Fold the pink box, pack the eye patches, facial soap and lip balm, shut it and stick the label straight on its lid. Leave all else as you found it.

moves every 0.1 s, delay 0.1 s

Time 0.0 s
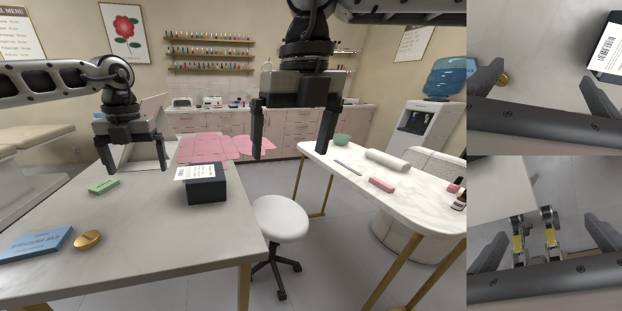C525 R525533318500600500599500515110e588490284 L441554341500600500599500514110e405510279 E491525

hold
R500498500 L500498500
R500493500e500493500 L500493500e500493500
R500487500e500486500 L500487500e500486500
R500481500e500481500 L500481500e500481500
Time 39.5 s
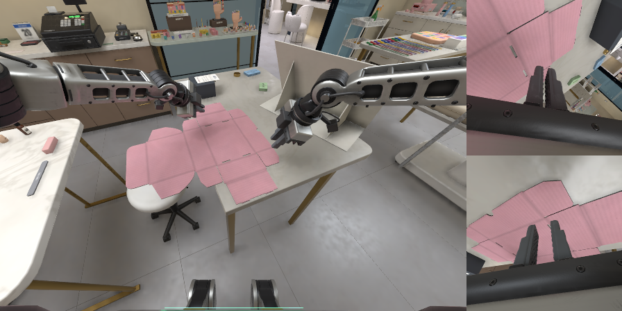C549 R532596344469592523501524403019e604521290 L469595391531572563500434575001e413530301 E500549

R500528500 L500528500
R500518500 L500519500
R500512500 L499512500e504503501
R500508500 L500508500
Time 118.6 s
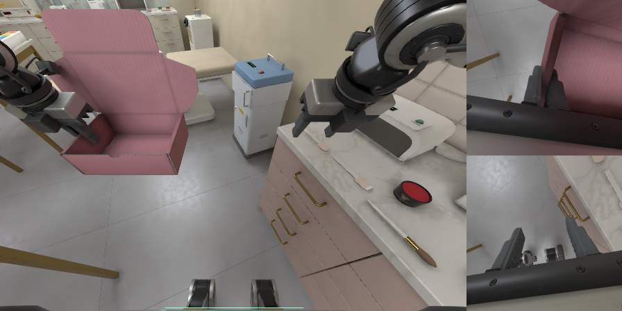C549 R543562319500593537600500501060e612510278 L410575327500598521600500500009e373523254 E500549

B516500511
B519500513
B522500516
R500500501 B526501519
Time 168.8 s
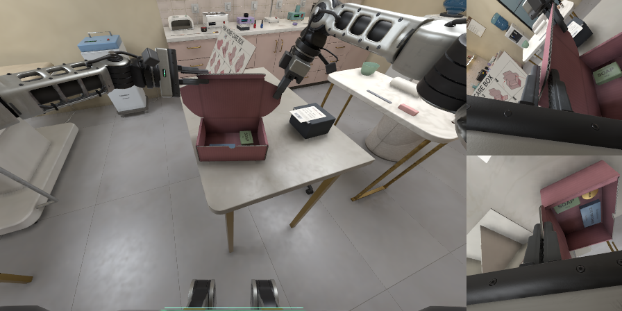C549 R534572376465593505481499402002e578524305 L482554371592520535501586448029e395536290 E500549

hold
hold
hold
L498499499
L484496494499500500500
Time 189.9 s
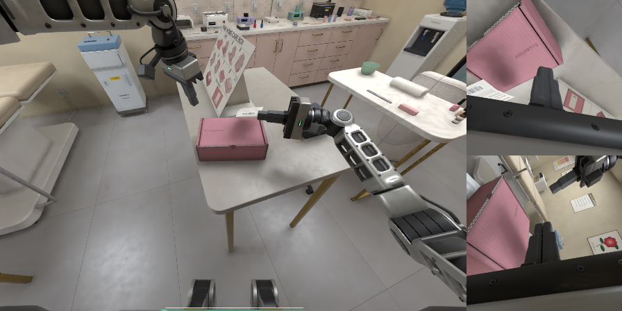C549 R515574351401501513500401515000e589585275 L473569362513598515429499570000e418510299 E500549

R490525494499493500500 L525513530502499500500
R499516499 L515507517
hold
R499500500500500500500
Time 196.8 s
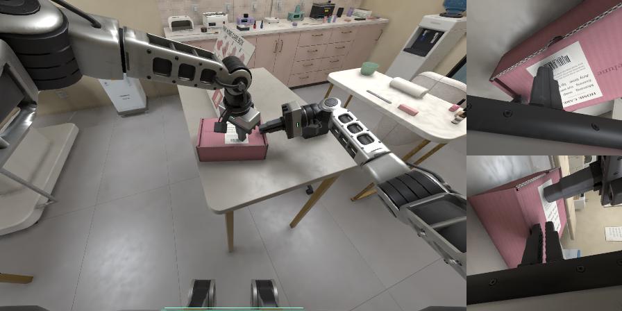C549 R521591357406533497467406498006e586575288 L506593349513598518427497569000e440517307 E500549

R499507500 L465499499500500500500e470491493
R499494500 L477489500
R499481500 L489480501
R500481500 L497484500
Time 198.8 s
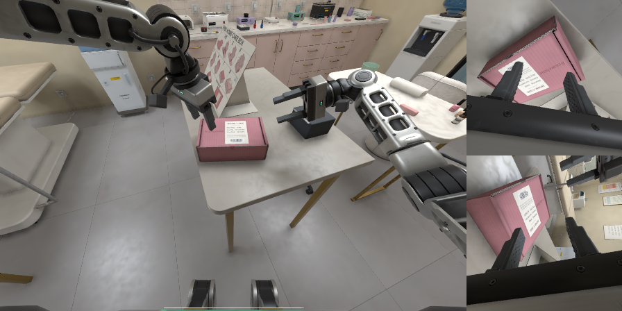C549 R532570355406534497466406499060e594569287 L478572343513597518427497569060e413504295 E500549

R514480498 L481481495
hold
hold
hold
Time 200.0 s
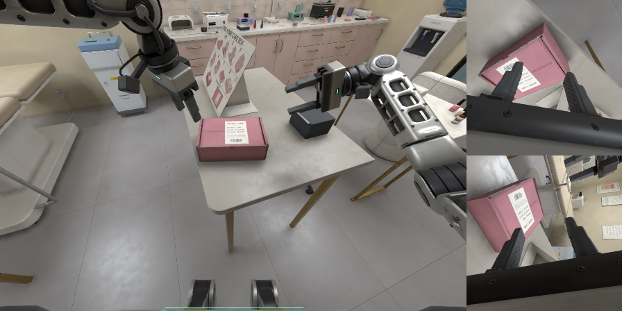C549 R537563354406534497466406499060e597566287 L471565342513598518427497569060e406502290 E500549

done
